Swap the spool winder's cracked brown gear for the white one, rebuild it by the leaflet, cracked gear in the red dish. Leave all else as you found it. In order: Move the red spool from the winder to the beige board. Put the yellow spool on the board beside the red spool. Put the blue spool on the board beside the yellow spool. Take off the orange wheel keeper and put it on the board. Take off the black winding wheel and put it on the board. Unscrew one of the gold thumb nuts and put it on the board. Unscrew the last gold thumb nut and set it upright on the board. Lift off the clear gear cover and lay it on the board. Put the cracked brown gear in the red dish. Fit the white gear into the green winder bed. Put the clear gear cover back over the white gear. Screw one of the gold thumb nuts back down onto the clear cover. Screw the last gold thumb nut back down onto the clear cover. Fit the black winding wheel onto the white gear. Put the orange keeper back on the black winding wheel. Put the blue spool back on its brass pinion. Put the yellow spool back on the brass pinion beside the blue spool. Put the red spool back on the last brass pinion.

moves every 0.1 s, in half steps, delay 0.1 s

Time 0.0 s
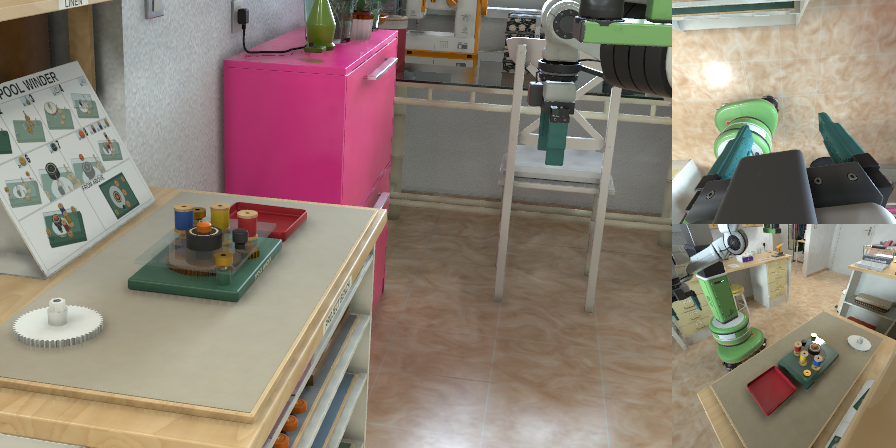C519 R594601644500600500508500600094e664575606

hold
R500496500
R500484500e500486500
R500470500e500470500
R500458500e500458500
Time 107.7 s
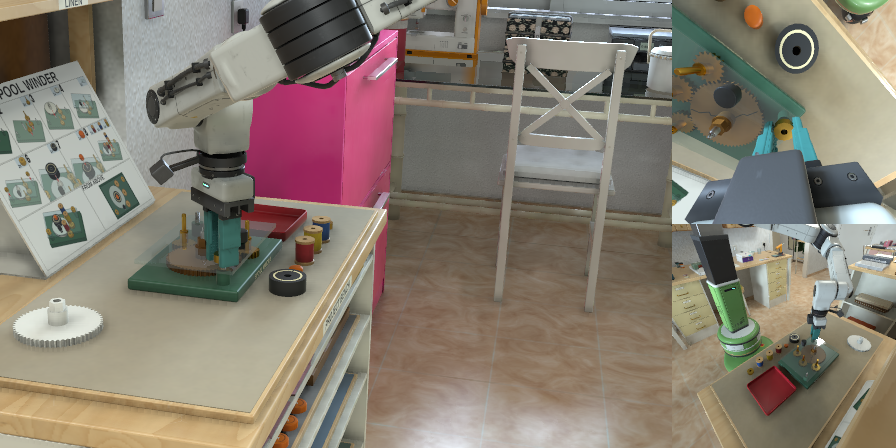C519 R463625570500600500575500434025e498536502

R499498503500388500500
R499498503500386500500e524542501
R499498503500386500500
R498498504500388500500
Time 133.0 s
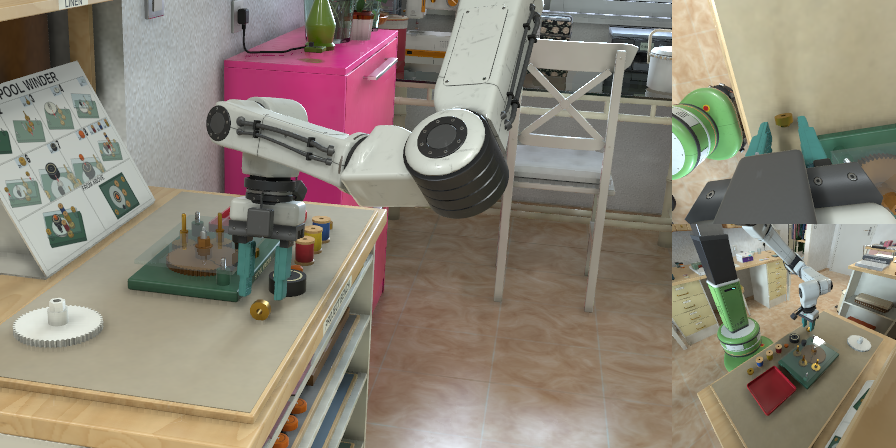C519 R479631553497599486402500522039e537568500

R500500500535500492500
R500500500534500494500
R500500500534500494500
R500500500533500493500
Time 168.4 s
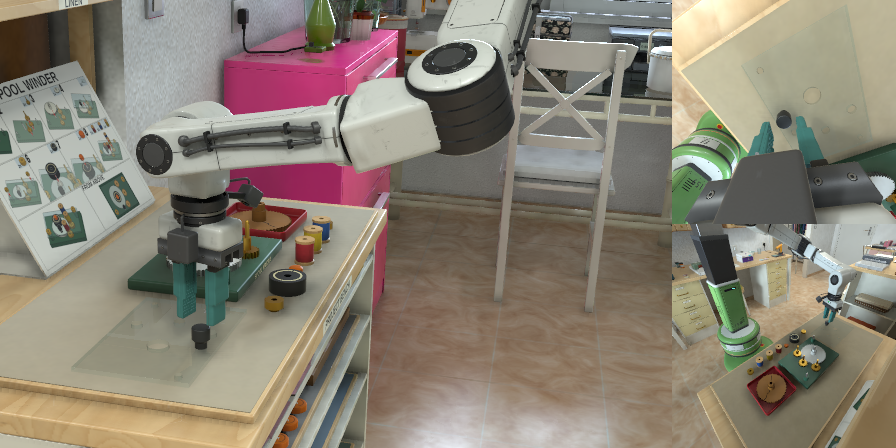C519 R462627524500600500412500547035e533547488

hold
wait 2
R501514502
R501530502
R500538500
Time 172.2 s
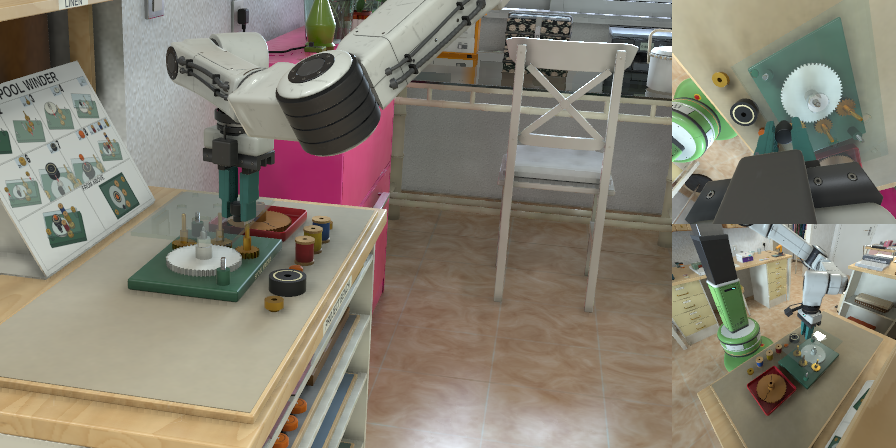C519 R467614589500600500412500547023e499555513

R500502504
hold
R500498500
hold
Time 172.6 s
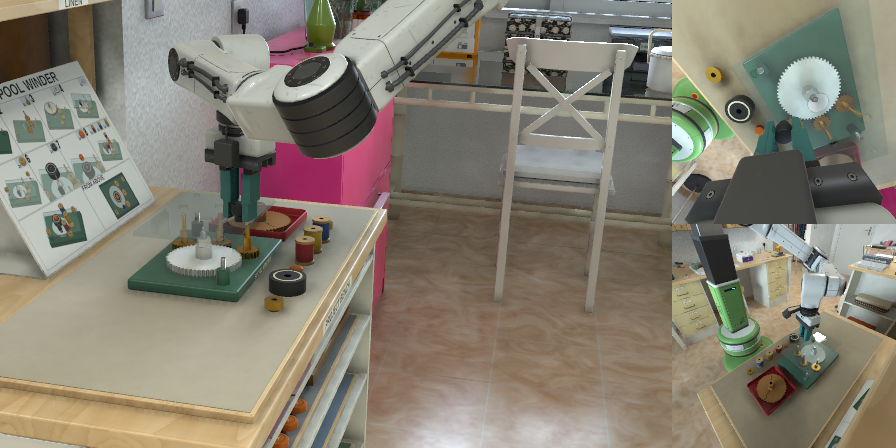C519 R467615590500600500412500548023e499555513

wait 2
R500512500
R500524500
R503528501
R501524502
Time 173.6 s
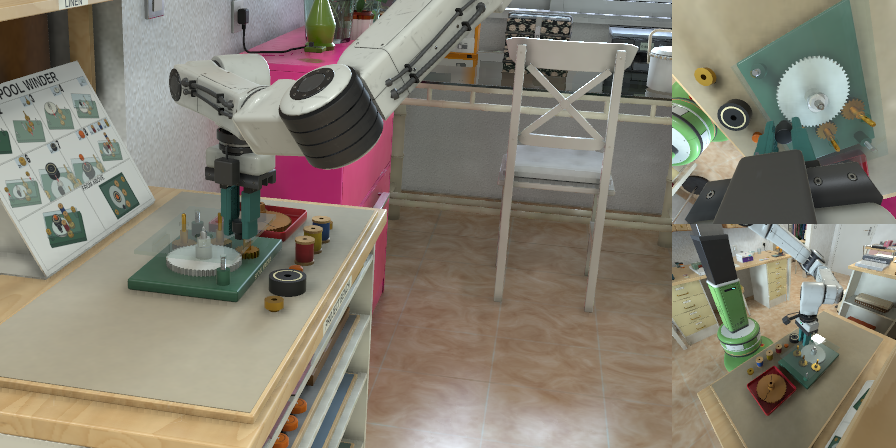C519 R467622590500600500412500548023e501559514

hold
hold
R500508500
R500520500e501504502
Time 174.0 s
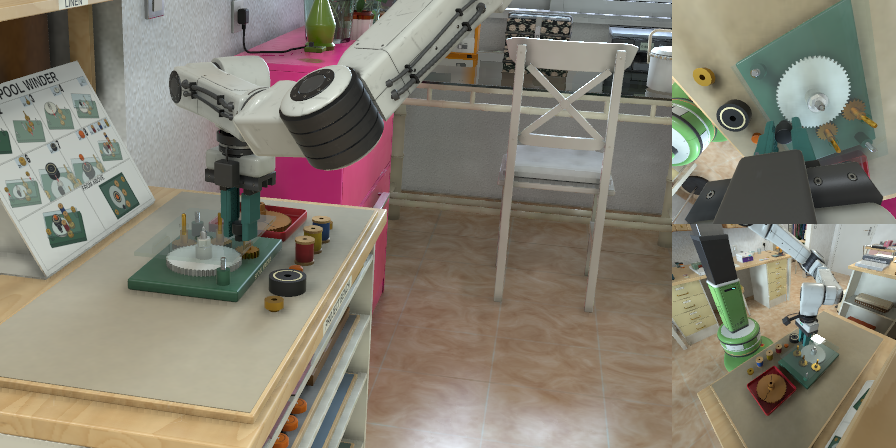C519 R468624590500600500412500548023e501559515

R500516500e501502502
R500508500500500500511
hold
hold
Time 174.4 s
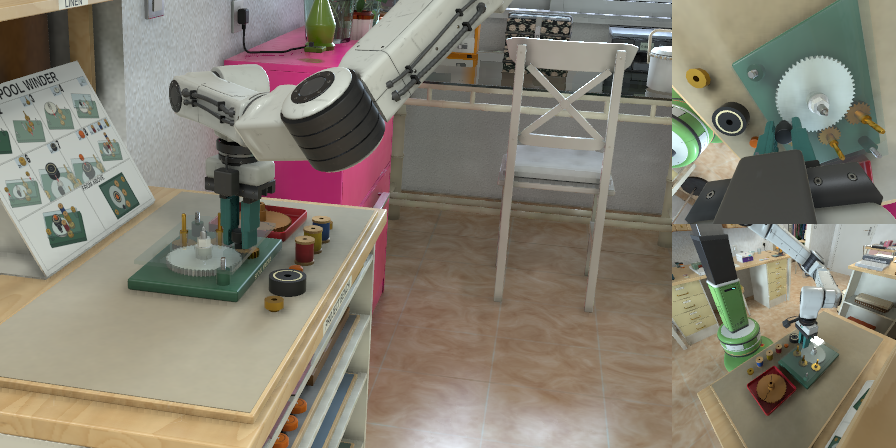C519 R467626590500600500412500548023e501560515

hold
hold
hold
hold
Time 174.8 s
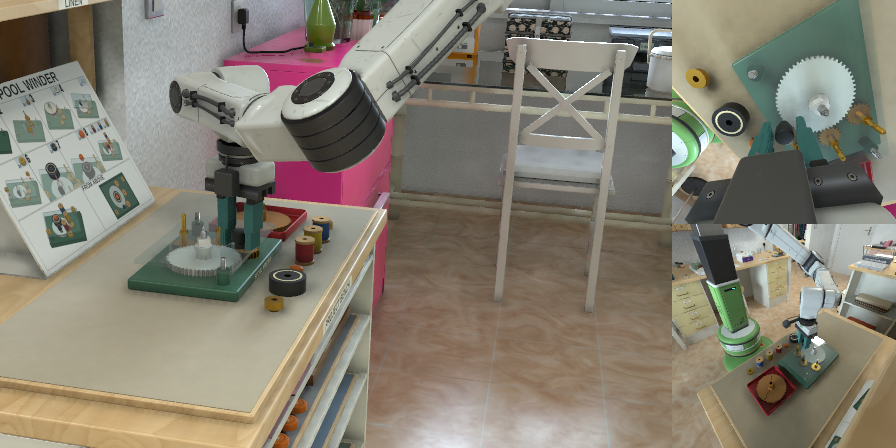C519 R467626590500600500412500548034e501560515

hold
R500470500
R504446495500498500500
R516446466500490500500
R531460434500484500500e546480442
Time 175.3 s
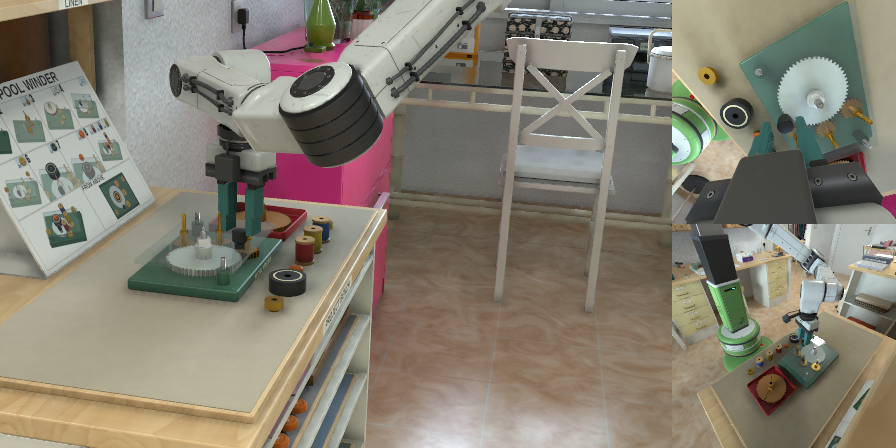C519 R470617585500600500410500543034e502557511

R540478415500478500500e569480429
R546496408500476500500
R544516410500478500500
R539536417499480498500
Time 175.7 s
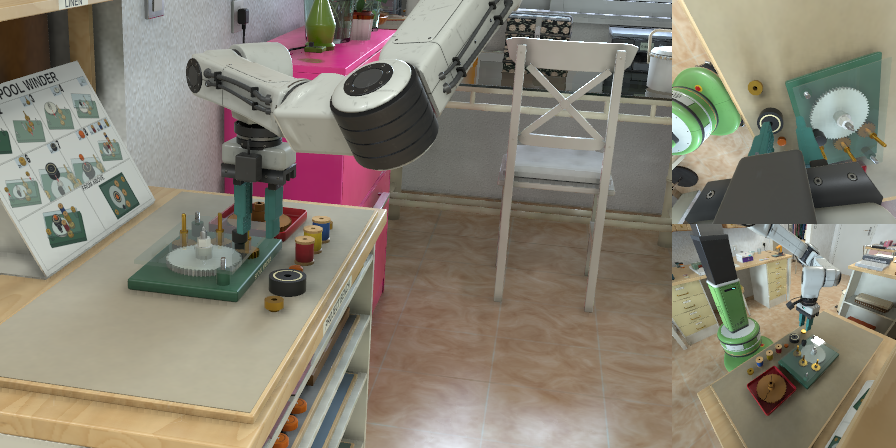C519 R478616568499600501405499530034e520555497

R529560438499484498500
R520572461500490500500e549514492
R510558482500496500500
R505534492
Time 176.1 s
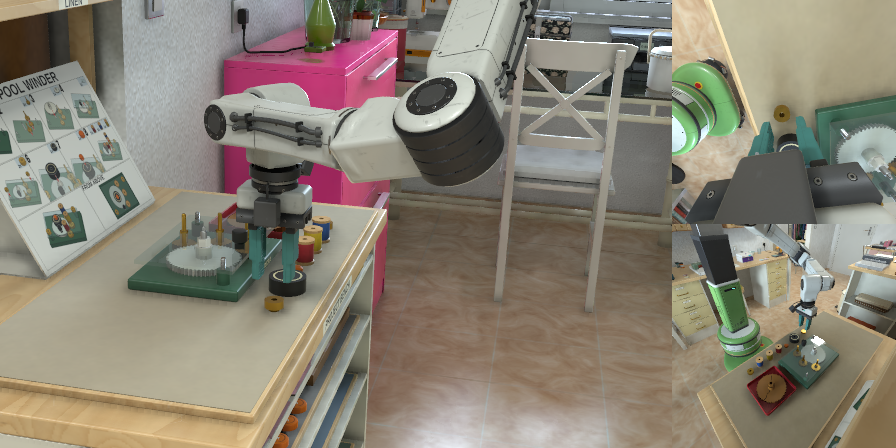C519 R482629559500600500402500522034e532557494

R502514499
R499506498
hold
hold
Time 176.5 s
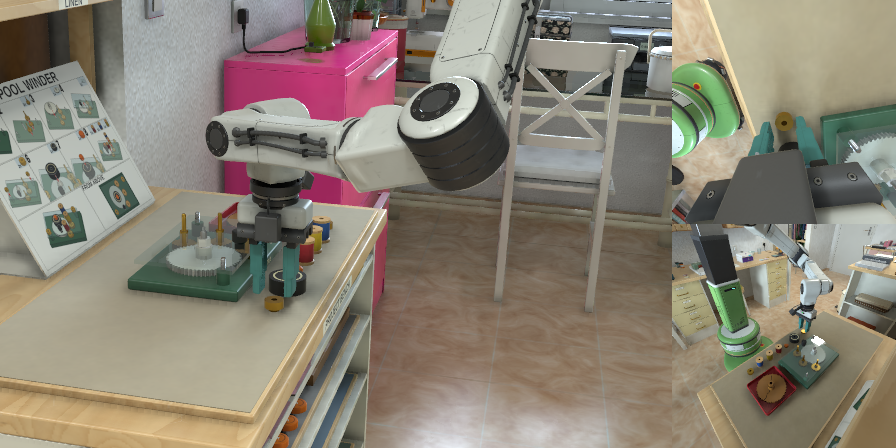C519 R482632559500600500402500522034e533558494

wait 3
R500518500
R500536500
R501532502500498500500
R501516502
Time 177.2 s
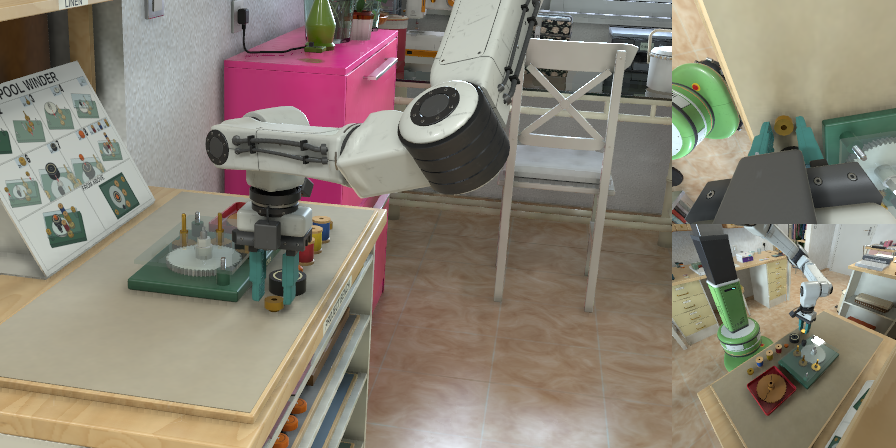C519 R483637559500600500402500521034e533560496

R500504500
hold
R500498500500500500466
hold
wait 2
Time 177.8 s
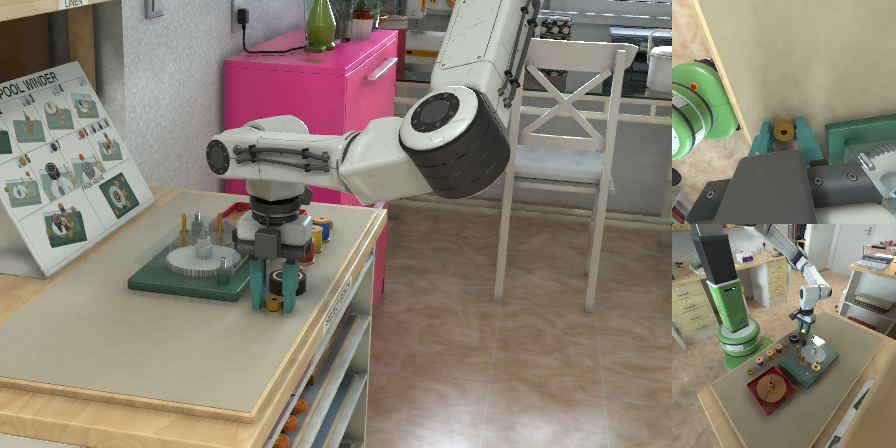C519 R482637559500600500402500521034e533561496

hold
hold
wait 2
R500492500
R500480500
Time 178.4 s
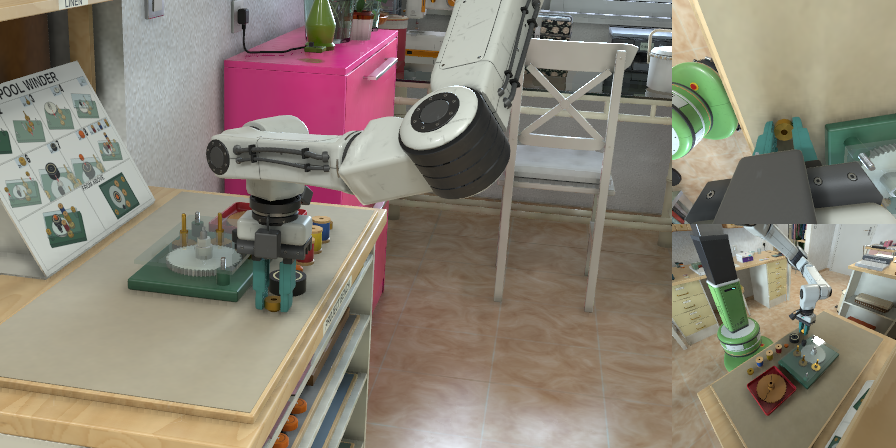C519 R482637559500600500402500521025e533560496

R498458501
R493438504500496500500e483476489
R478430514500490500500
R463434524500484500500
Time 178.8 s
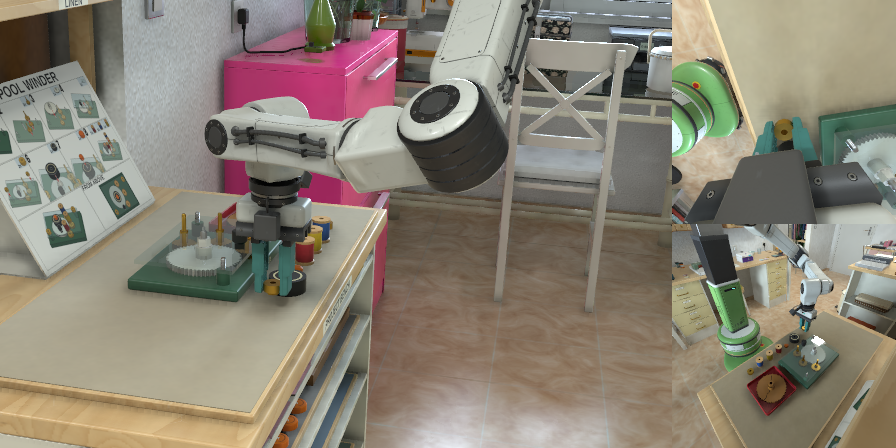C519 R481627559500600500402500519025e530557494

R451456532500478500500
R445480536500474500500
R443496537500474500500
R446504535500476500500
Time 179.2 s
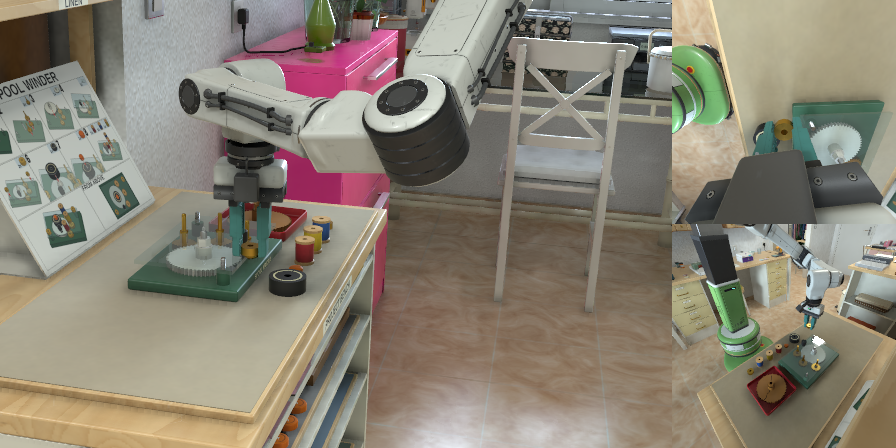C519 R470619566500600500400500502025e519560501

R463508524500482500500e465510527
R478508514498490501500
R489504505499494503500
R497502502
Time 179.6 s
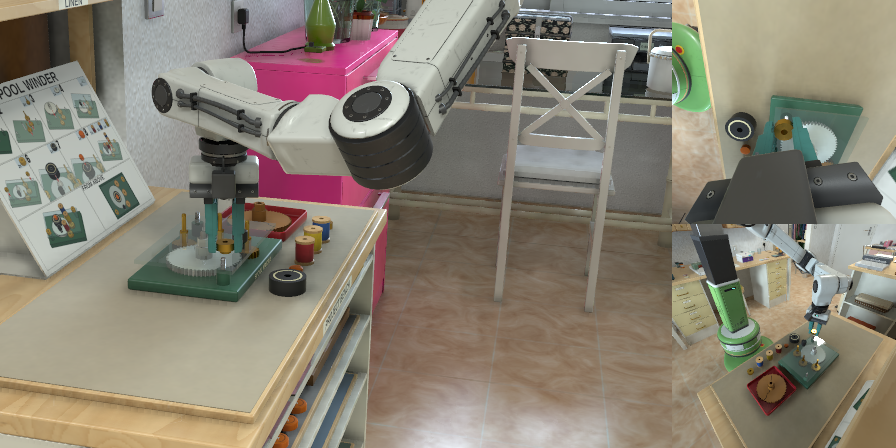C519 R463621571500600500400500491025e514562506

hold
hold
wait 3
R501506502
R501510502
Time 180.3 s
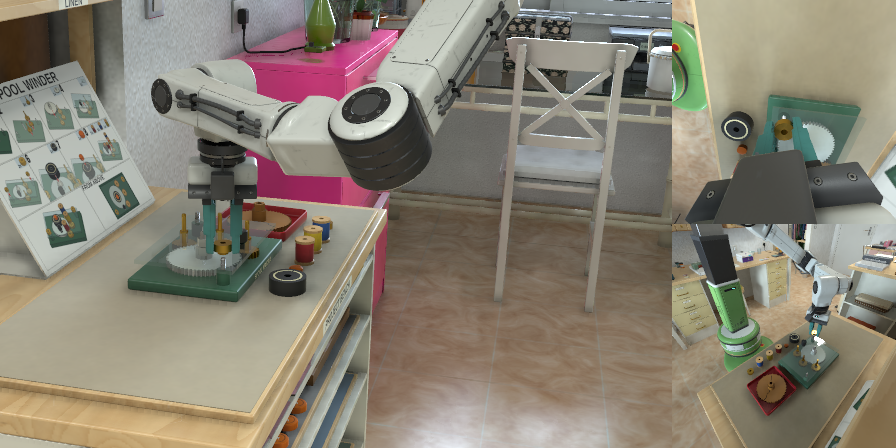C519 R463621571500600500401500490025e514562506

R500512500
R499512498
R500508500
hold
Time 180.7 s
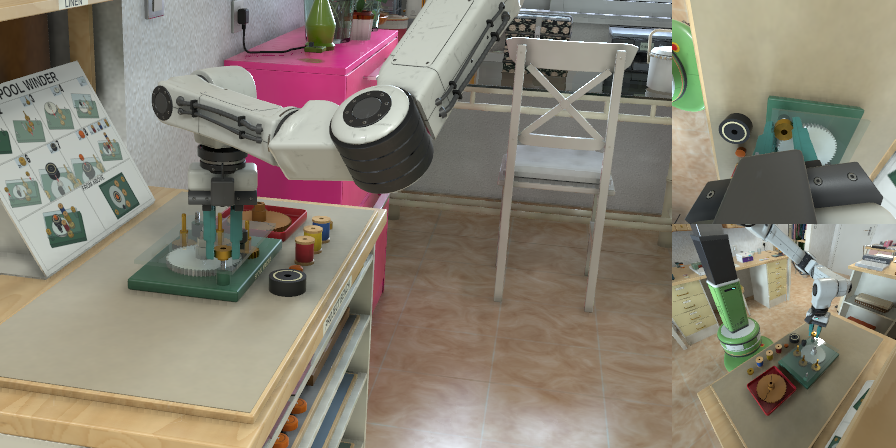C519 R463624571500600500401500490025e515563506

hold
R500502500
R500506500
hold
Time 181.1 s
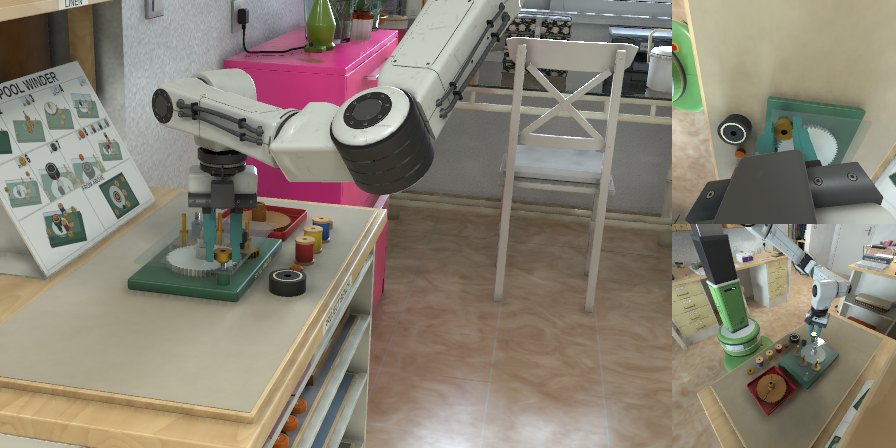C519 R463625571500600500401500490025e515563506

hold
R500502500500544500500
R500502500500590500500e470454484
R500502500500608500500
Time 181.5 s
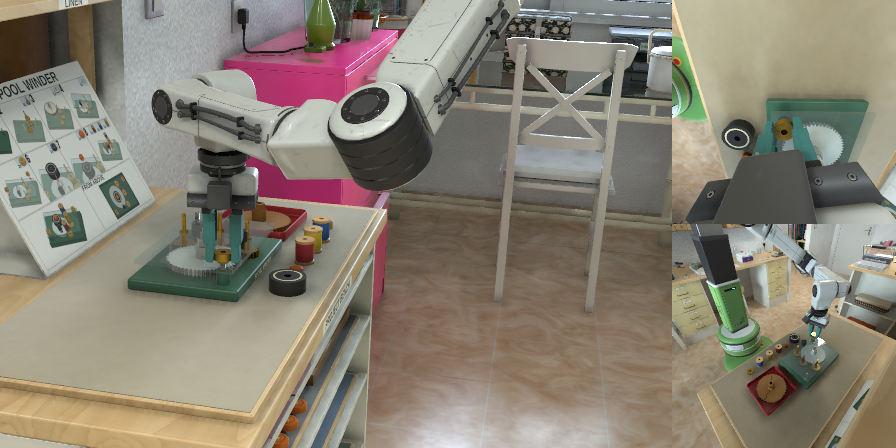C519 R463625571500600500405500531025e512559505

R498502501500608500500
R498502501500608500500e466450491
R498502501500608500500
R498502501500608500500
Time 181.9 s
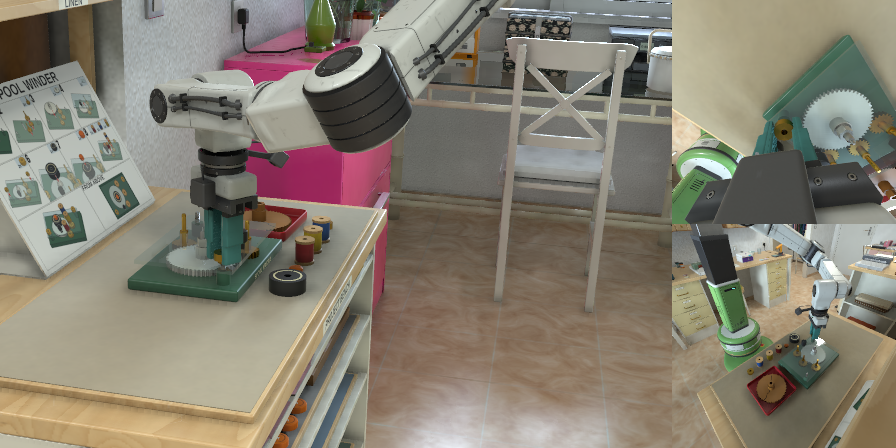C519 R463625571500600500455500589025e506548502

R498502501500610500500e468454499
R497502502500610500500
R497502502500608500500e469456503
R498502504500608500500
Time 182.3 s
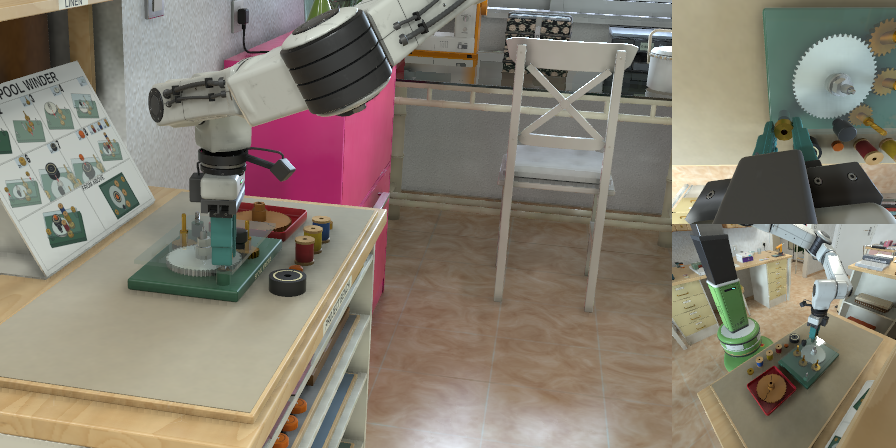C519 R463625571500600500523500597025e500539502

R498502504500610500500
R498502504500610500500e472460509
R498502504500608500500
R498502504502608499500
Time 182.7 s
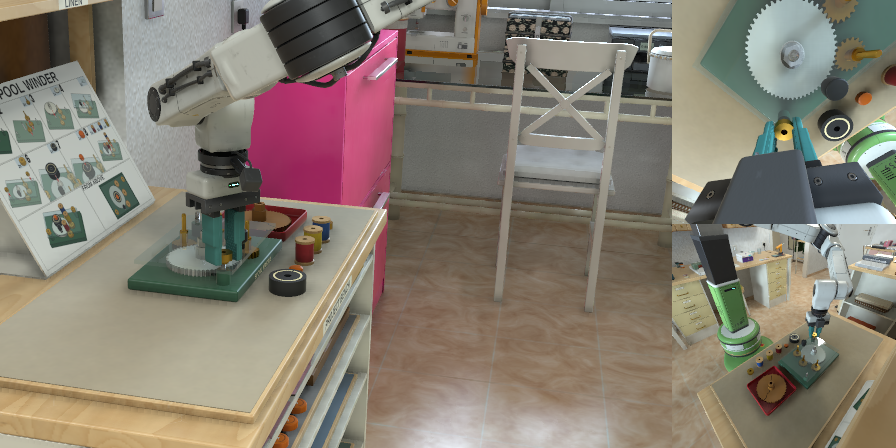C519 R463625570500600500590500543025e495531503

R498502504502610499500e475468514
R499502506500610500500
R499502506502608499500e477468515
R499502506502608499500
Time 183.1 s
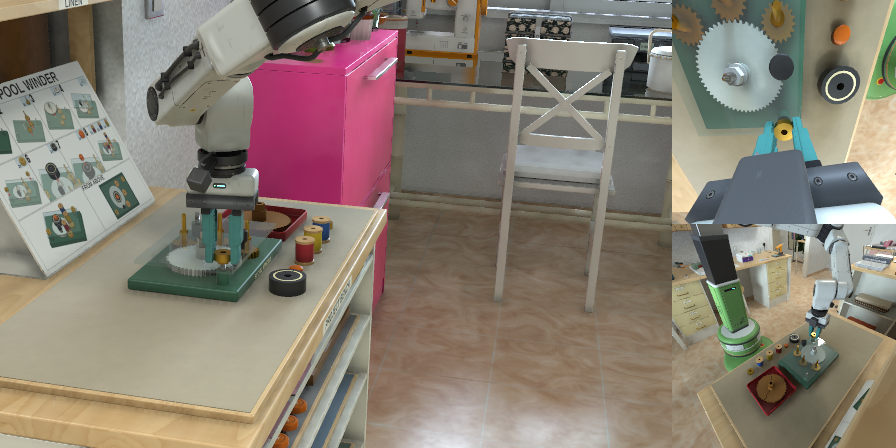C519 R463625570500600500597500474025e490523505

R499502506502610499500e493492504
R500502504502610499500
R500502504502608499500e494498506
R500502504502608499500e503508498
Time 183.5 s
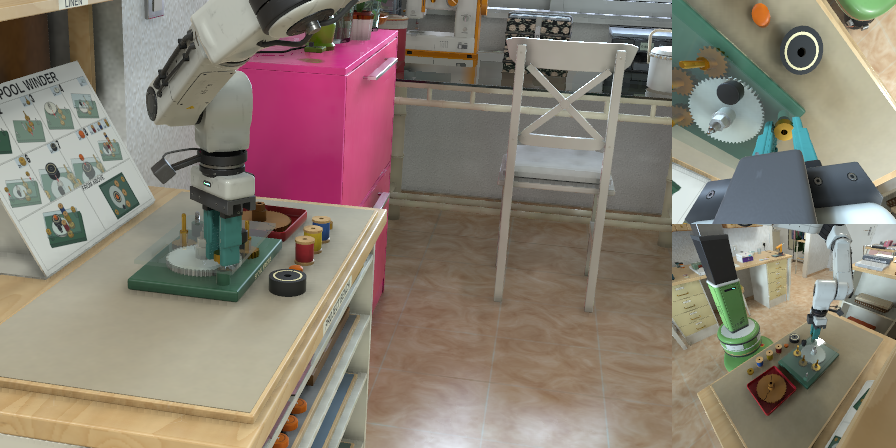C519 R463625571500600500540500408025e489521506

R500502504502610499500
R500502504502610499500e503508498
R500502504502602499510
R500502504502564499509
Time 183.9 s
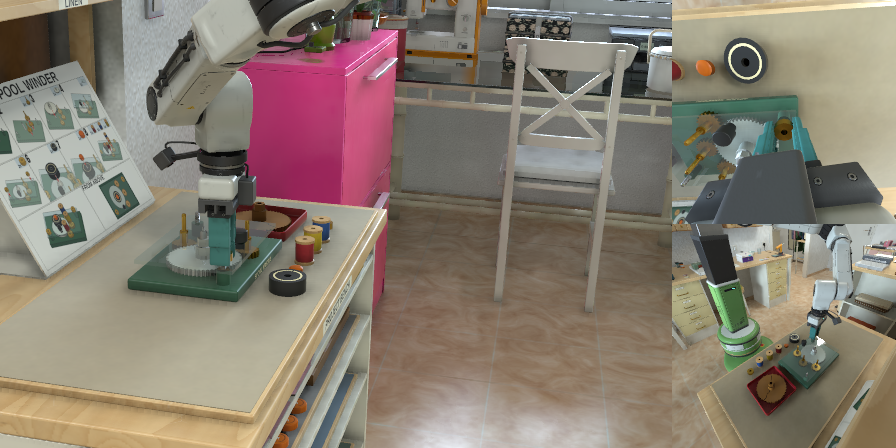C519 R463625571500600500473500404025e489522506

hold
hold
hold
R502500499500500500500
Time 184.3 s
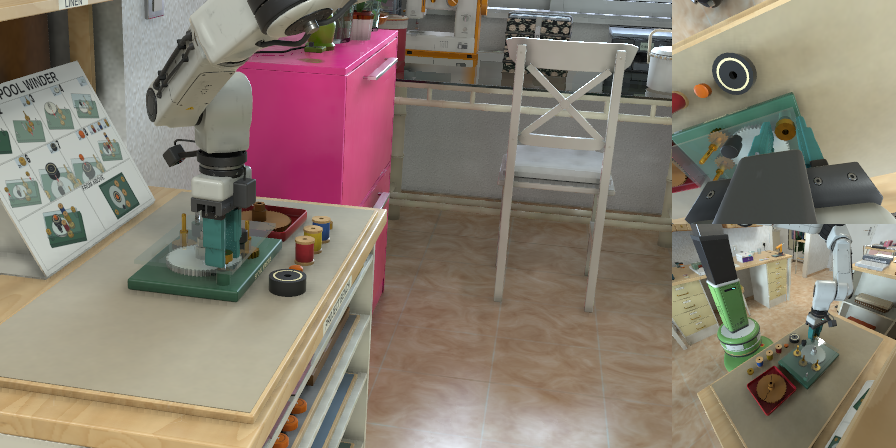C519 R463625571500600500464500407034e488521507

hold
hold
hold
R500498500500454500500
R500498500500408500500
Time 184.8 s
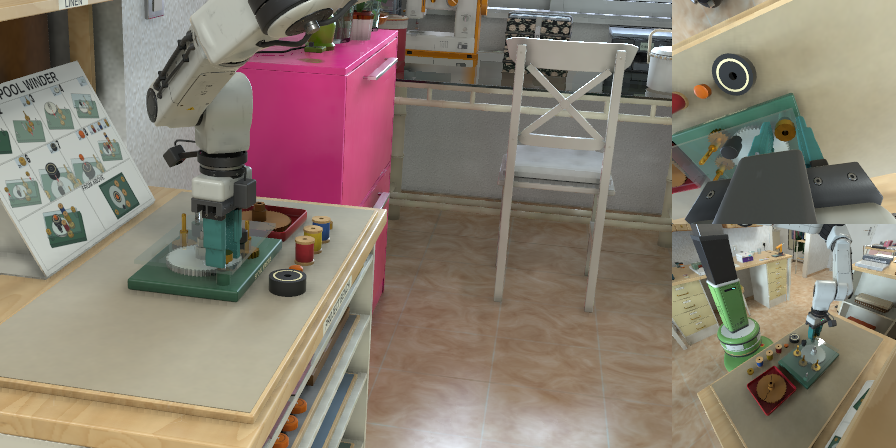C519 R463625571500600500476500403034e489522506

R501500502500390500500
R500500500500388500500
R500500500500386500500
R500500500499386498500
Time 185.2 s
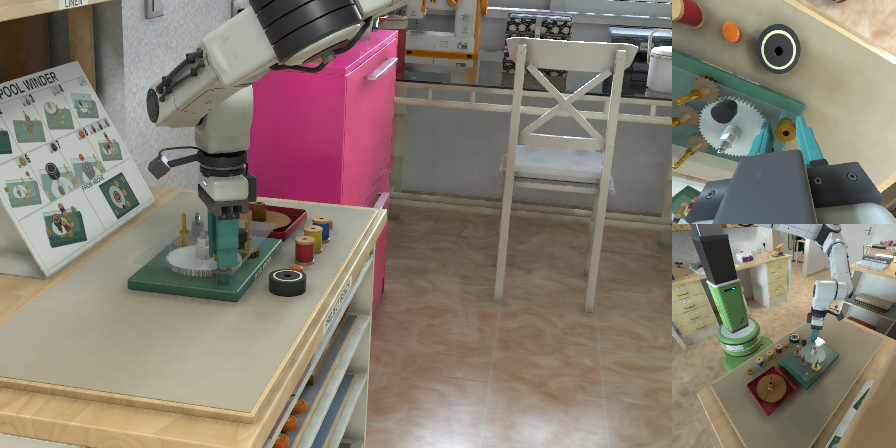C519 R463625571500600501564500423034e494531503

R500500500499388498500e520534494
R502500499498388501500
R502498499498388501500
R500500500500388500500
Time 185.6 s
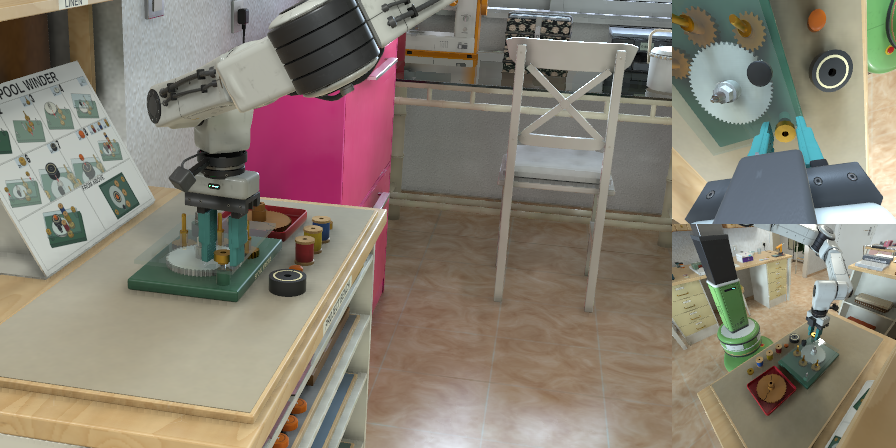C519 R463625571500600500600500496034e500539502

R500500500500388500500
R500500500500388500500e525542503
R500500500499388498500
R500500500499388498500
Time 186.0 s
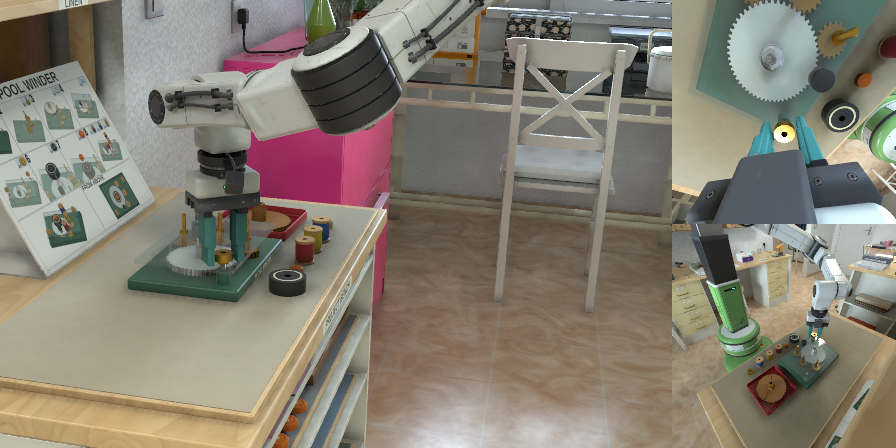C519 R463625571500600500577500564034e506549502

R501500502500386500500
R500500500498386501500
R500500500498388501500e530548516
R500500500500388500500
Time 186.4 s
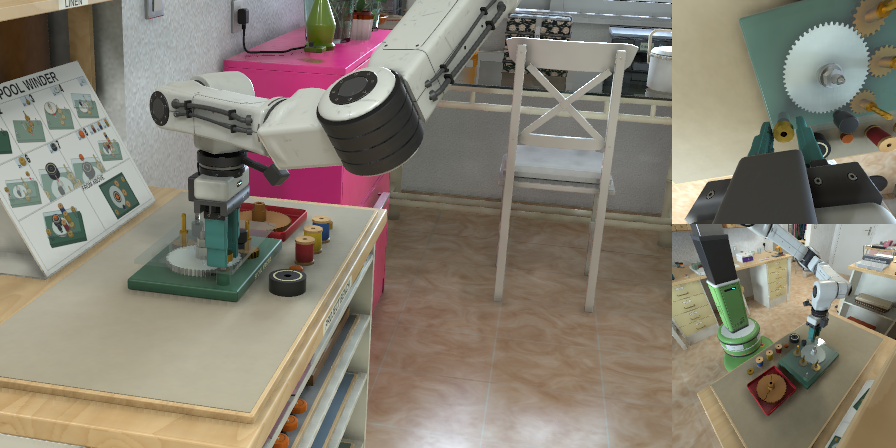C519 R463625571500600500504500600034e513560505

R501500502500388500500
R503500501500388500500e533552529
R500500500500388500500
R499500498500388500500
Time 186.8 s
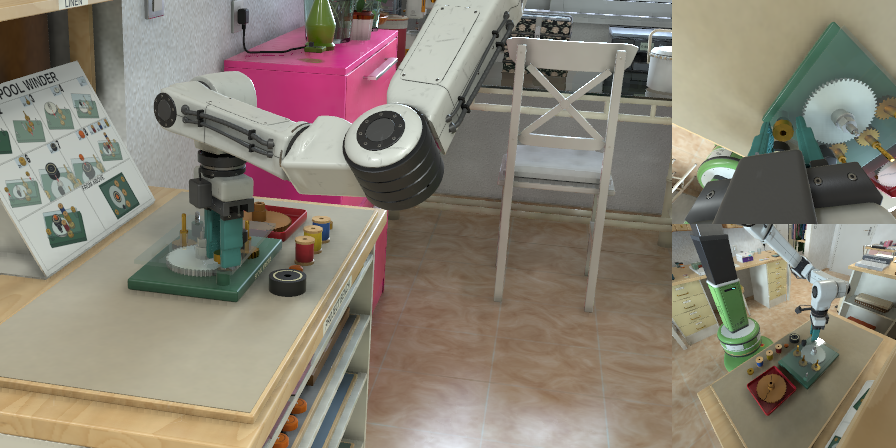C519 R463625571500600501422499562034e520571511

R501500502499388498500e532550541
R501500502499388498500
R500500500498388501500
R502500499498396501500e531546551
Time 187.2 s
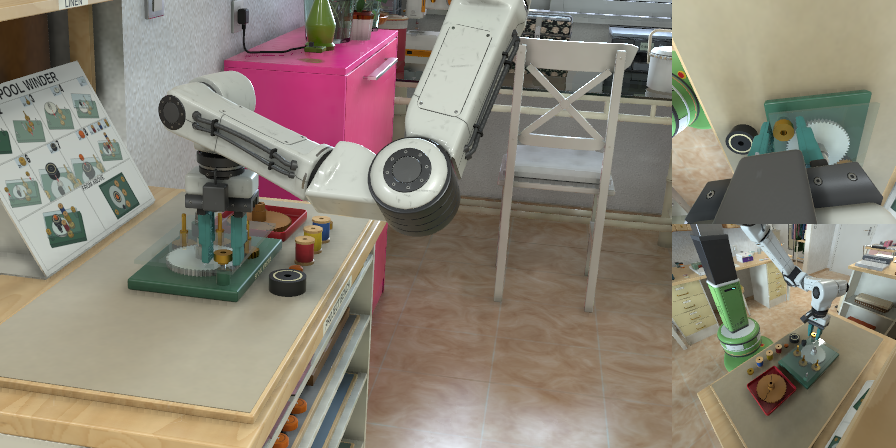C519 R463625571500600500400500494034e528583521

R502498499500434500500
R500500500500476500500
hold
R500500500500502500466
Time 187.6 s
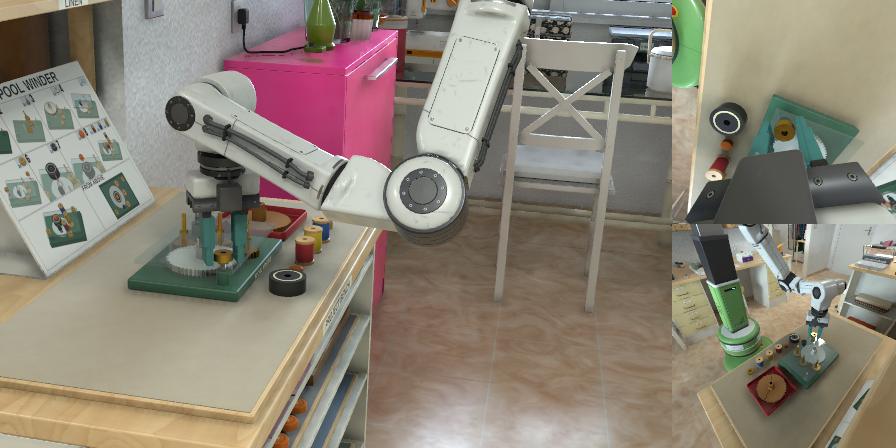C519 R463625571500600500407500464034e530586526

hold
hold
hold
hold
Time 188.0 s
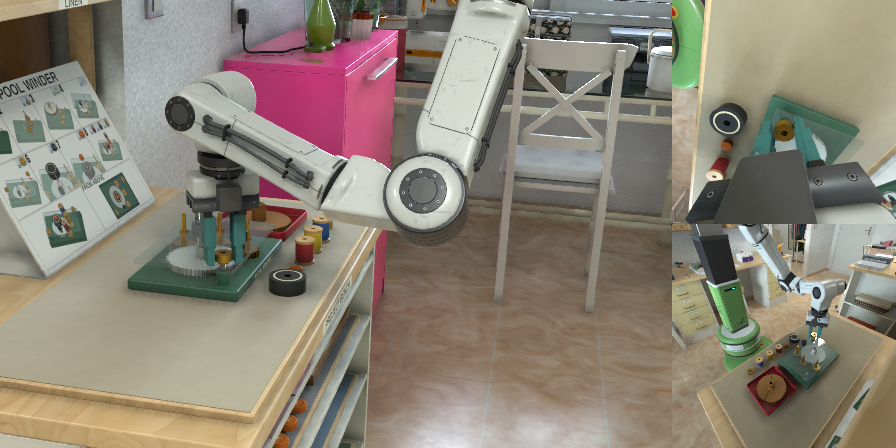C519 R463625571500600501406500465026e530586525

hold
R501498502500506500500
R501498502500546500500
R501498502500588500500e471458452
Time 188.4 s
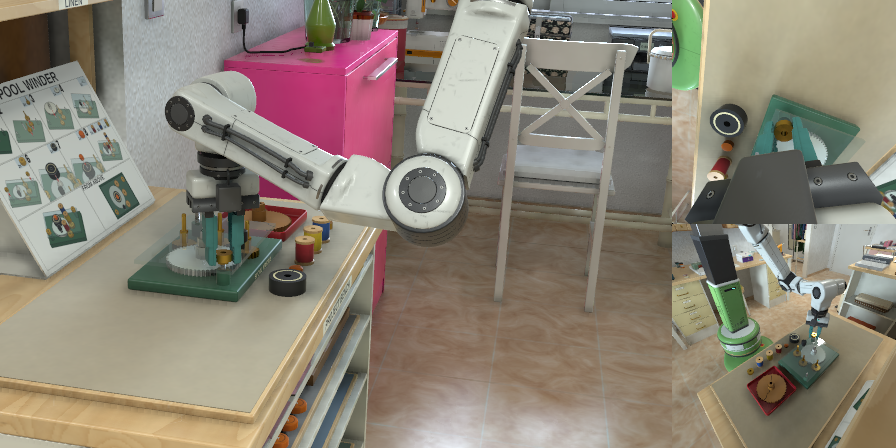C519 R463625571500600501402500478025e529585524

R500500500500608500500
R500498500500612500500
R498498501500614500500e462446453
R498498501500614500500
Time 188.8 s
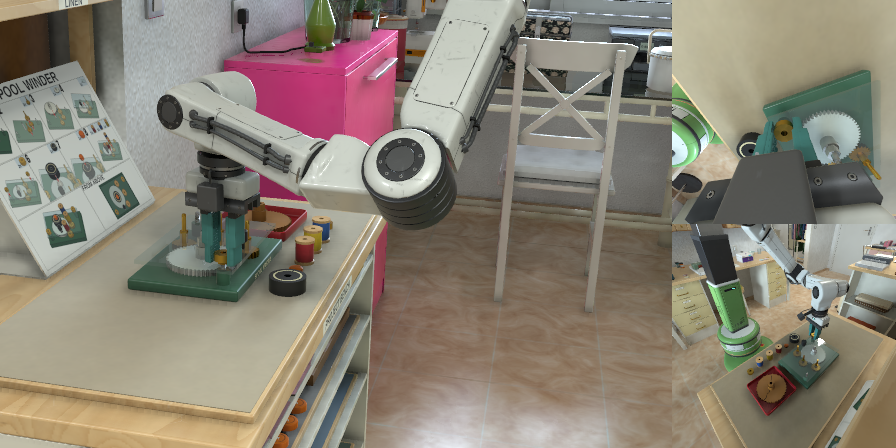C519 R463625571501600500424500565025e522573513

R498498501501612502500
R498498501501612502500e463442469
R498498501501612502500
R499498503501612502500
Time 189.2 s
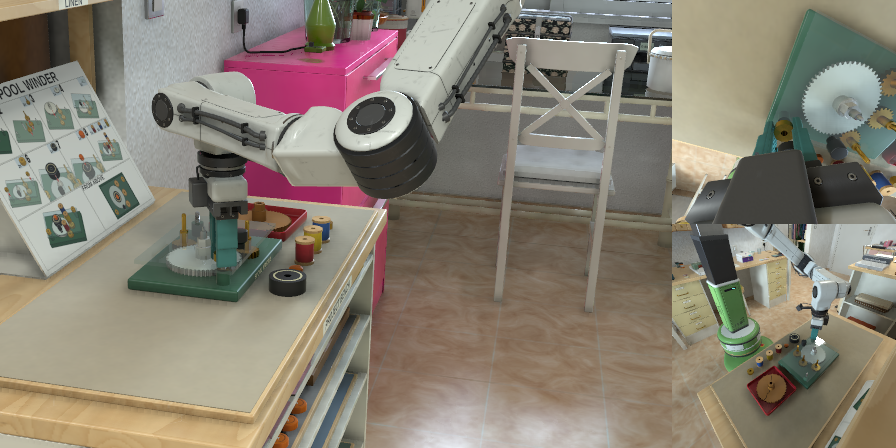C519 R463625571500600500487500599025e514561506

R499498503501612502500
R498498504501612502500e464446485
R498498504503612501500
R498498504503614501500
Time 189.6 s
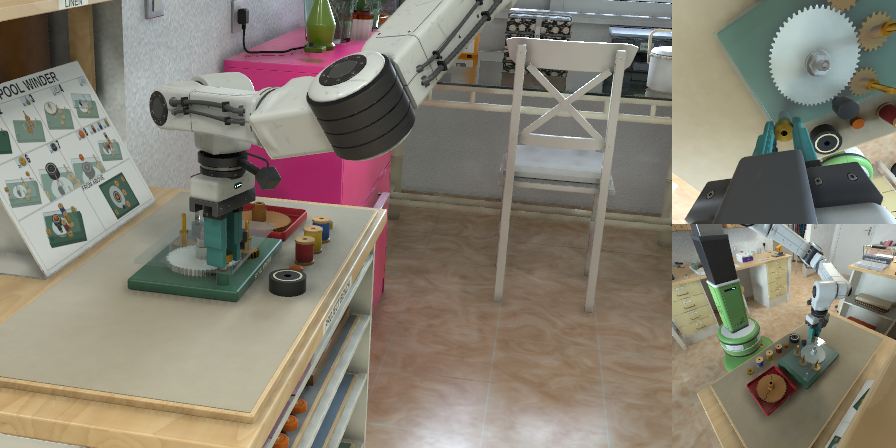C519 R463626571500600499572500569025e507550503

R498498504503614501500
R498498504502612499500e468452499
R498498504502612499500
R499498506502612499500
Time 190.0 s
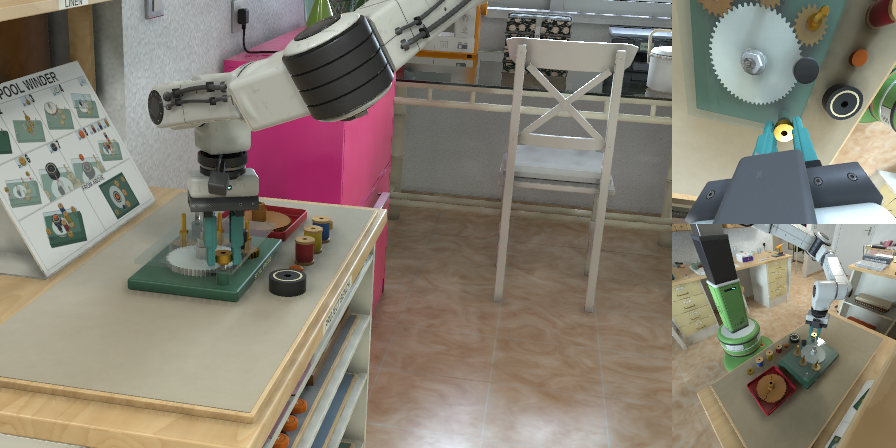C519 R463626571500600499600500503025e500540502

R499498506502612499500e470456505
R500498504502614499500
R500498504502614499500
R500498504502614499500
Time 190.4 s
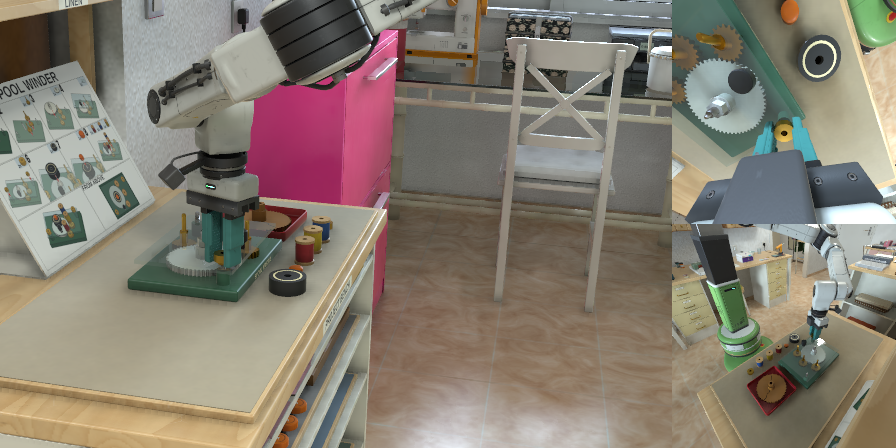C519 R463626571500600500561500421025e495531503

R500498504502612499500e474460512
R500498504502612499500
R500498504502612499500
R500498504500606500510
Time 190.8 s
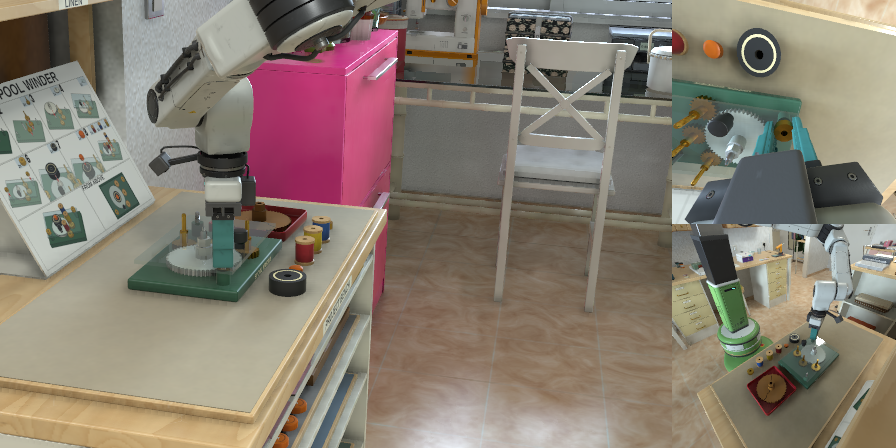C519 R463626571500600500492500400025e490524506

R500498504500568500509
hold
hold
hold
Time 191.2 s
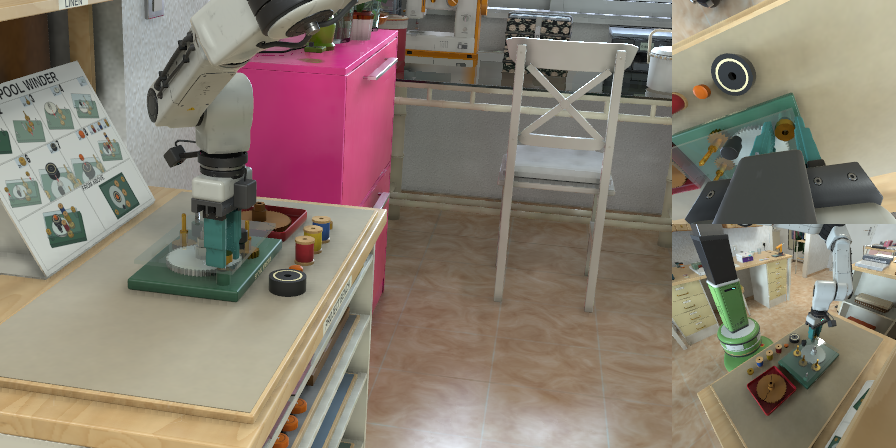C519 R463625571500600500463500407035e488522507

hold
hold
hold
R500500500500454500500
R500500500500408500500e513522491
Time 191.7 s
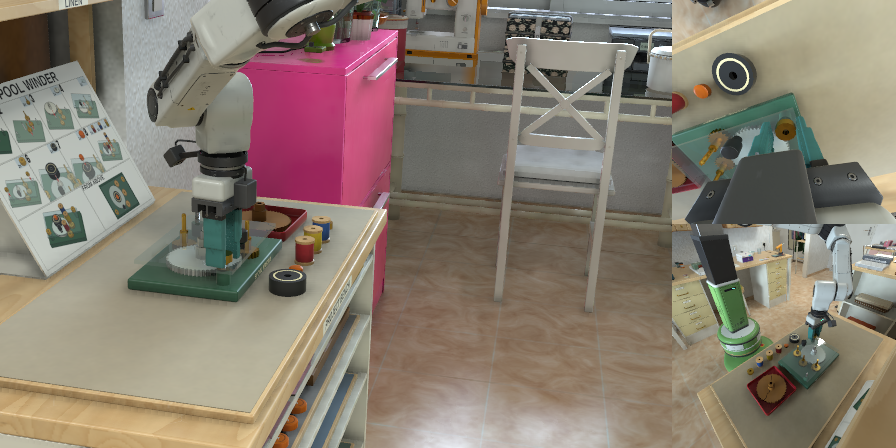C519 R463626571500600500476500403034e489523506

R500500500500388500500
R502500499500388500500
R502500499500388500500
R500498500500388500500e522534490
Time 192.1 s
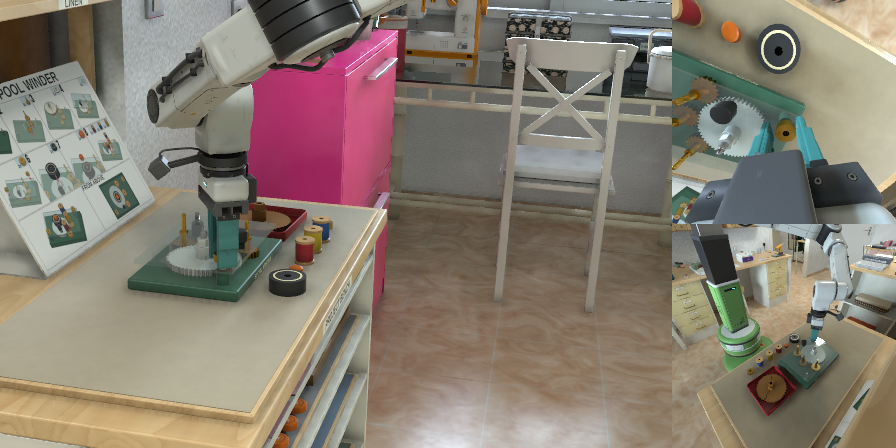C519 R463626571500600500555500417034e494530504

R500500500500388500500
R500500500500388500500
R500500500500386500500e524538496
R500500500499386498500
